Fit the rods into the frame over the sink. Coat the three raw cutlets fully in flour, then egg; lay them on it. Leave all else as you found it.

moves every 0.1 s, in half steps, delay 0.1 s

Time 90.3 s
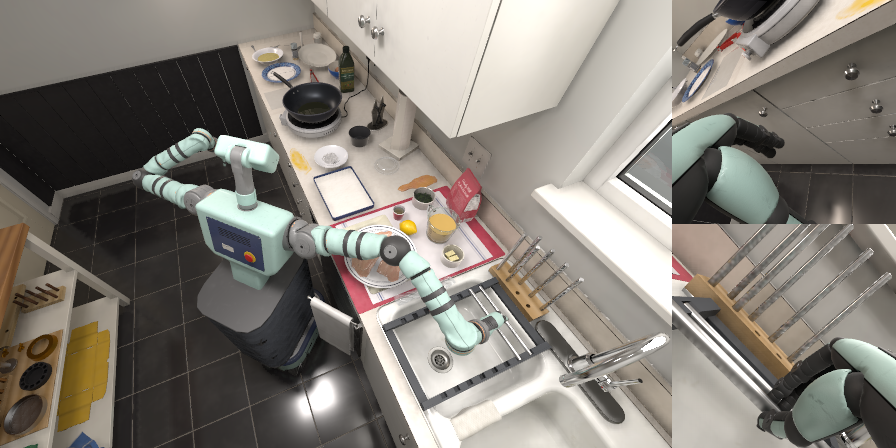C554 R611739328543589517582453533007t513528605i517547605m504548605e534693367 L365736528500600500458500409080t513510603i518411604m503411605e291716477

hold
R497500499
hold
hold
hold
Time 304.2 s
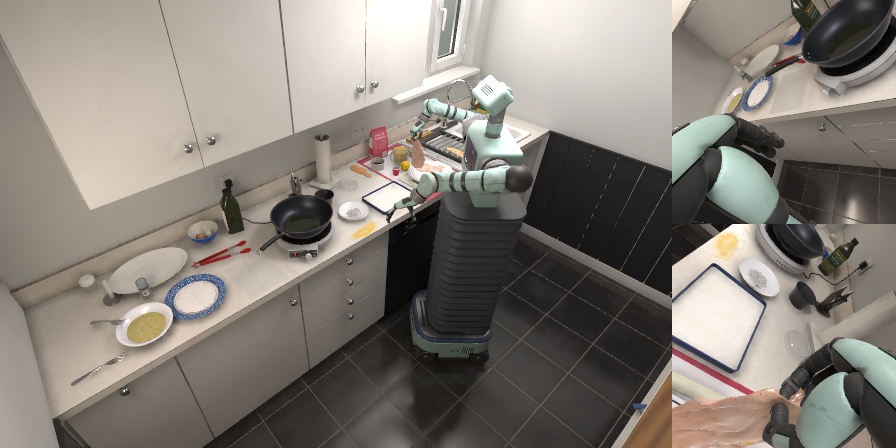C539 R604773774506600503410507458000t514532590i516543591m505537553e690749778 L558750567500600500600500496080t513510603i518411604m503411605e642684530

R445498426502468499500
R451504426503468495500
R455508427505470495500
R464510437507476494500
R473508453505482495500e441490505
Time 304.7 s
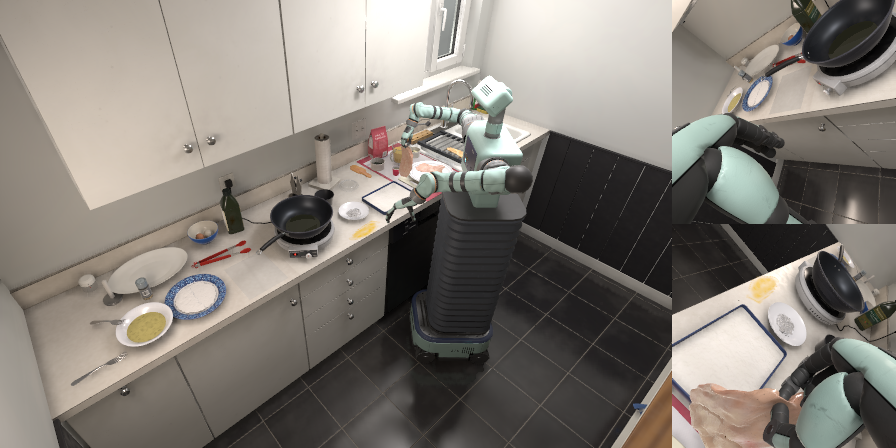C539 R589774754507599507428510432000t513532590i516543591m505537553e669744785 L558750567500600500600500496080t513510603i518411604m503411605e642684530

R484504473501490498500
R494500487500496500500i502489493
hold
hold
hold
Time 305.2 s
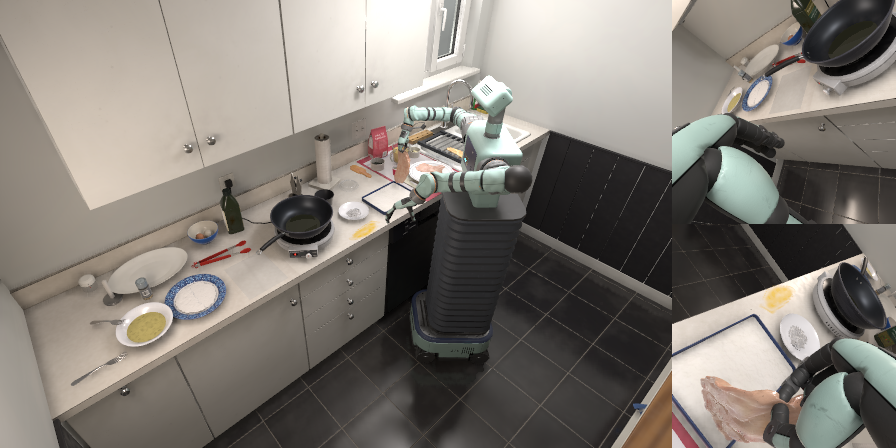C539 R584775747509599511434514426000t513532590i516543591m505537553e660742786 L557750567500600500600500496080t513510603i518411604m503411605e642684530

hold
hold
hold
hold
R503496497
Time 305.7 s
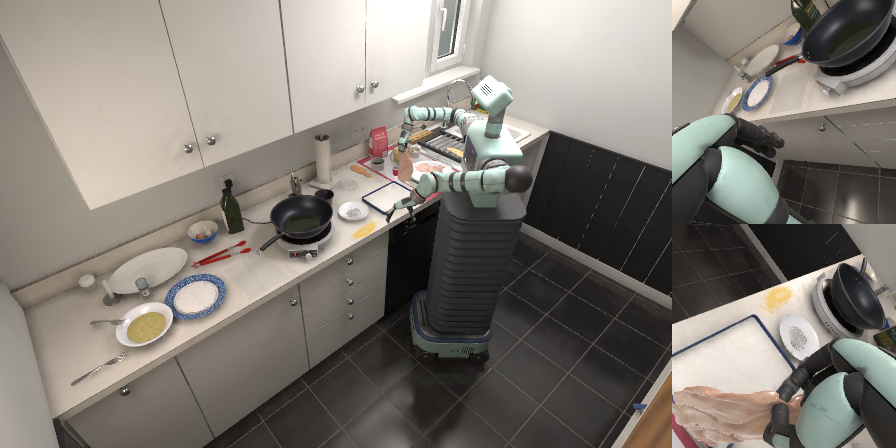C539 R584775747509599511434514426000t513532590i516543591m505537553e661742786 L557750567500600500600500496080t513510603i518411604m503411605e642684530

hold
hold
hold
hold
hold
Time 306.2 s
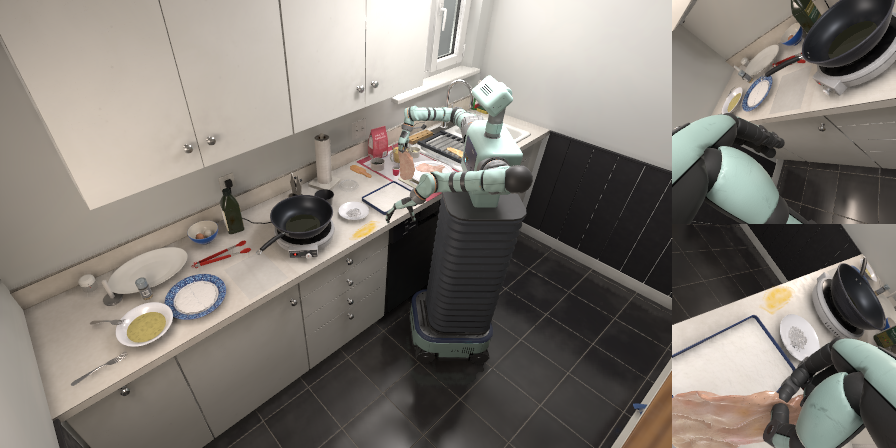C539 R585775747509599511434514426000t513532590i516543591m505537553e661742786 L558750567500600500600500496080t513510603i518411604m503411605e642684530

hold
hold
hold
hold
hold
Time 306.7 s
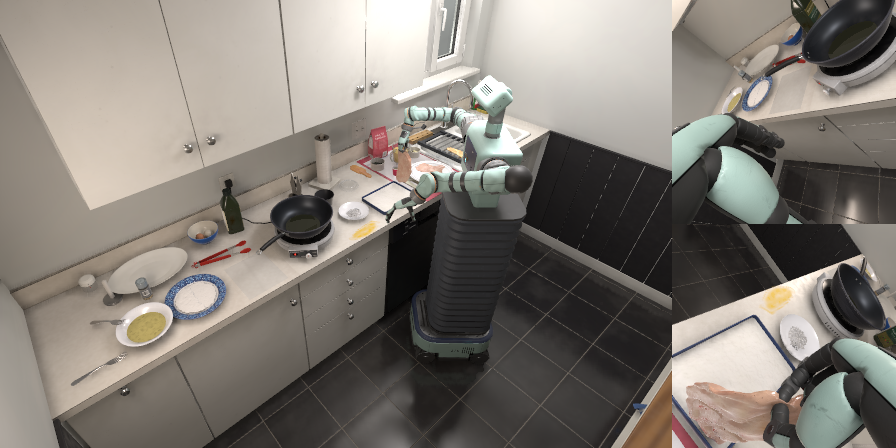C539 R585775747509599511434514426000t513532590i516543591m505537553e661742786 L557750567500600500600500496080t513510603i518411604m503411605e642684530

hold
hold
hold
hold
hold
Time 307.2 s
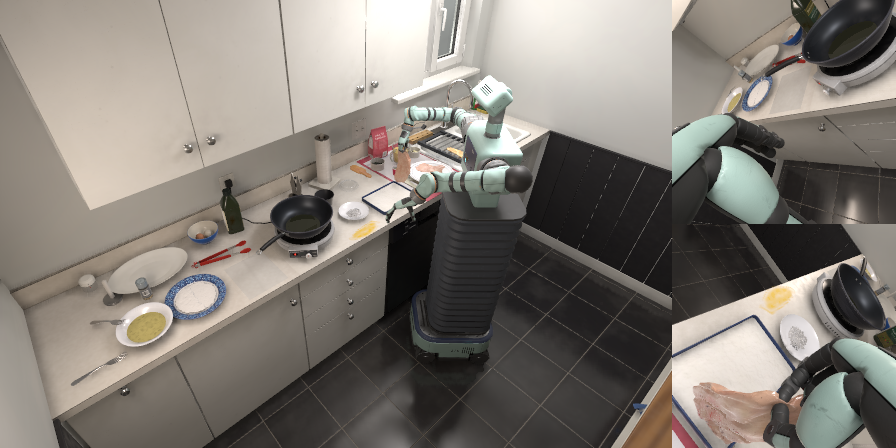C539 R585775747509599511434514426000t513532590i516543591m505537553e661742786 L557750567500600500600500496080t513510603i518411604m503411605e642684530

hold
hold
hold
hold
hold
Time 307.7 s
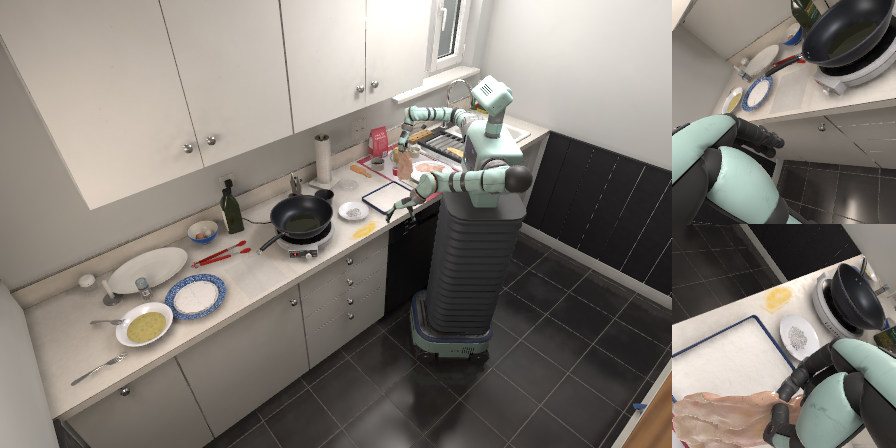C539 R585775747509599511434514426000t513532590i516543591m505537553e661742786 L558750567500600500600500496080t513510603i518411604m503411605e642684530

hold
hold
hold
hold
hold
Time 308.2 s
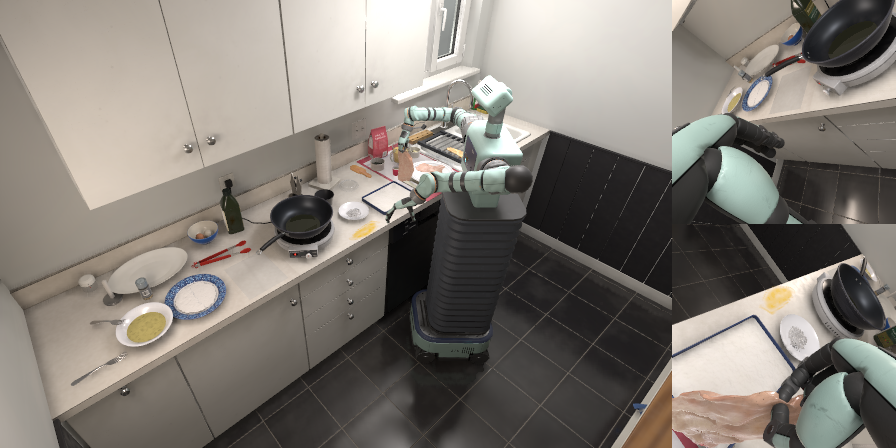C539 R585775747509599511434514426000t513532590i516543591m505537553e661742786 L557750567500600500600500496080t513510603i518411604m503411605e642684530

hold
hold
hold
hold
hold
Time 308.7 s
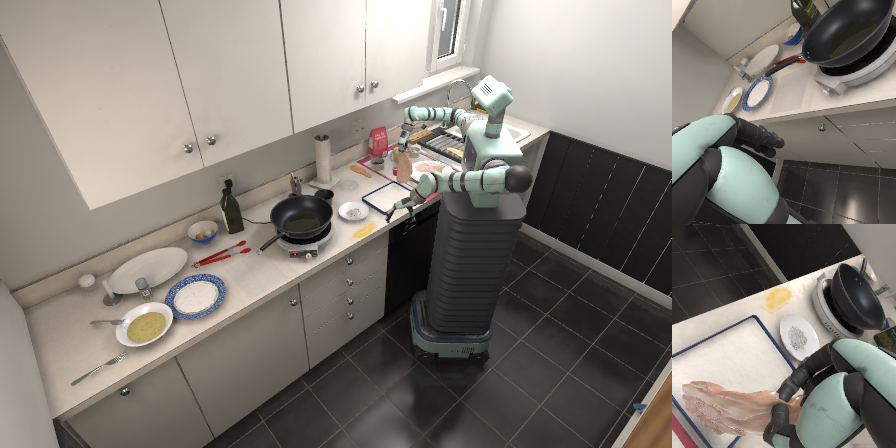C539 R585775747509599511434514426000t513532590i516543591m505537553e661742786 L557750567500600500600500496080t513510603i518411604m503411605e642684530

hold
hold
hold
hold
hold
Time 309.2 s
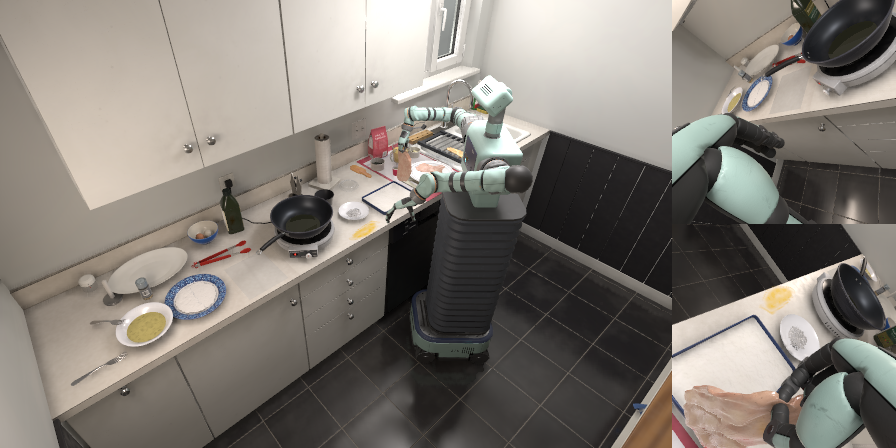C539 R585775747509599511434514426000t513532590i516543591m505537553e661742786 L558750567500600500600500496080t513510603i518411604m503411605e642684530

hold
hold
hold
hold
hold
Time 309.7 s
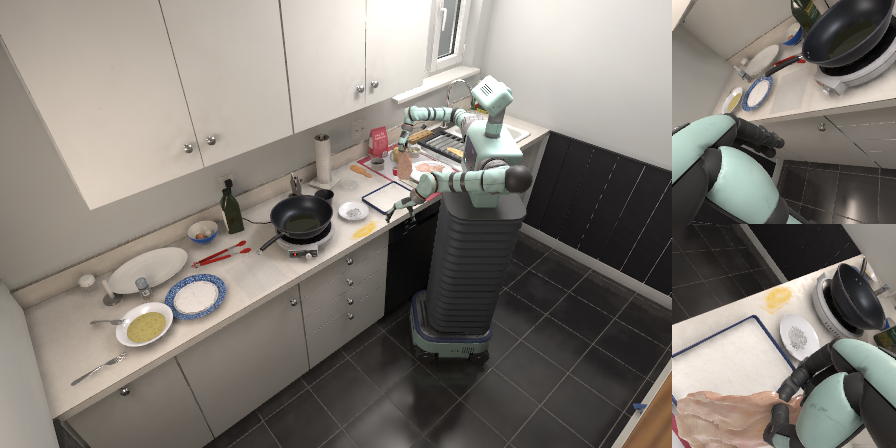C539 R585775747509599511434514426000t513532590i516543591m505537553e661742786 L558750567500600500600500496080t513510603i518411604m503411605e642684530

hold
hold
hold
hold
hold
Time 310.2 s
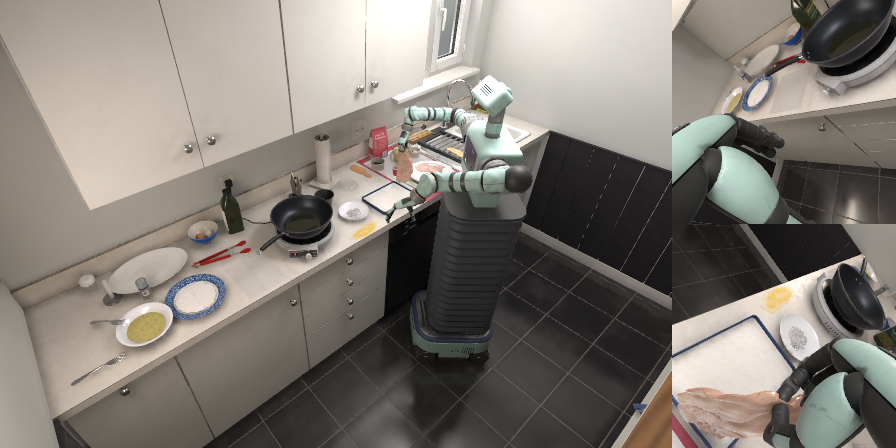C539 R585775747509599511434514426000t513532590i516543591m505537553e661742786 L557750567500600500600500496080t513510603i518411604m503411605e642684530

hold
hold
hold
hold
hold
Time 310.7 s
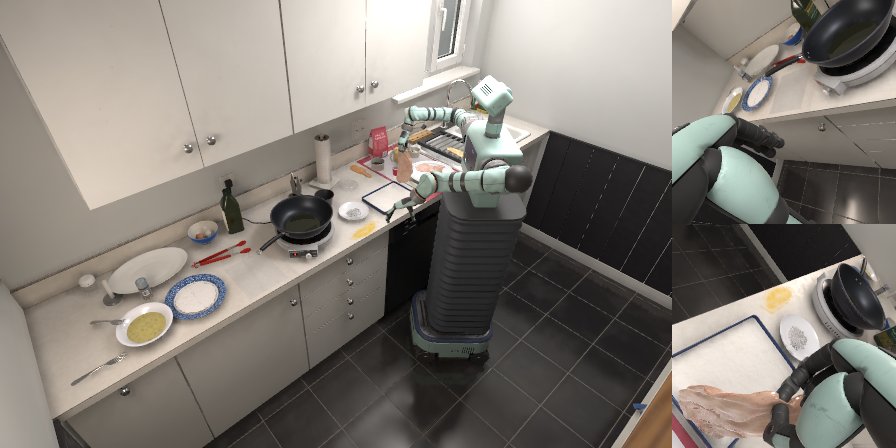C539 R585775747509599511434514426000t513532590i516543591m505537553e661742786 L558750567500600500600500496080t513510603i518411604m503411605e642684530

hold
hold
hold
hold
hold
